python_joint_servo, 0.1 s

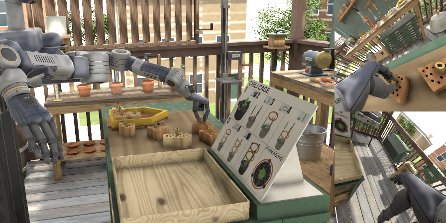R joints 13 97 76 104 -61 -92 -75, 323 -574 249, 3 -3 -100, 78 -63 5, 96, tips 15 -12 123, 21 106 124, 4 106 125, -13 107 122, -28 104 102. L joints 21 85 -101 46 57 -57 68, 730 235 79, 5 2 -100, -89 -46 -5, 8, tips 15 -35 124, 24 -58 125, 7 -59 125, -10 -40 64, -21 -39 57. Torso joints 585. Base. Camera 656 -1353 559, -5 96 -27, 100 4 -3
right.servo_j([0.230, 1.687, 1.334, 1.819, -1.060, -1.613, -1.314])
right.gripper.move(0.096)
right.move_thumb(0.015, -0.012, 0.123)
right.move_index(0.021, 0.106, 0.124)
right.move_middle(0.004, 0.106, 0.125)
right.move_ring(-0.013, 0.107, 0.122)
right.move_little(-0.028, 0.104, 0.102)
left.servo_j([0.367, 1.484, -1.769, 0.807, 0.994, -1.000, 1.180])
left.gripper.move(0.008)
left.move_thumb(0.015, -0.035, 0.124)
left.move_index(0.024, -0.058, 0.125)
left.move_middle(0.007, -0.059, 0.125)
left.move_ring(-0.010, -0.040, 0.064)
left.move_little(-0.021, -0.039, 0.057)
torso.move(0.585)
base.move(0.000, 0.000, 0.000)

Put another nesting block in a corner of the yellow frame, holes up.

right.servo_j([0.230, 1.687, 1.334, 1.819, -1.060, -1.614, -1.315])
left.servo_j([0.372, 1.493, -1.763, 0.819, 0.996, -1.010, 1.179])
left.gripper.move(0.000)
left.move_thumb(0.016, -0.046, 0.121)
left.move_index(0.023, -0.052, 0.123)
left.move_middle(0.006, -0.053, 0.123)
left.move_ring(-0.010, -0.040, 0.061)
left.move_little(-0.020, -0.040, 0.055)
